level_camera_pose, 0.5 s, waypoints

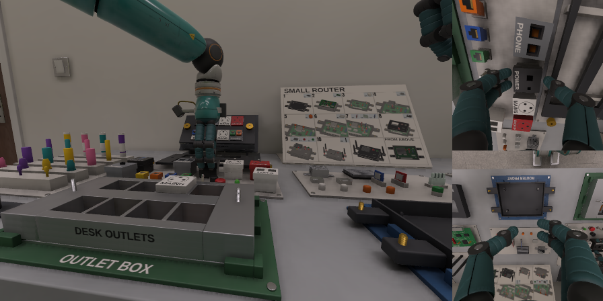R 264 -83 202, 0 100 0, -99 0 11, 30, tips 0 -24 146, 12 23 147, -12 23 147. L -41 91 438, 0 100 -1, 10 1 99, 52, tips 0 35 145, 12 -34 147, -12 -34 147. Base. Camera 133, 0 16 99, 100 0 0
R566479301500600500401500511030t500500500i500500500m500500500 L490523360500600499510501599052t500500500i500500500m500500500 B500500500

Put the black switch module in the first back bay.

R566479301500600500401500511031 L490523360500600499510501599027t500491499i500508499m500508499
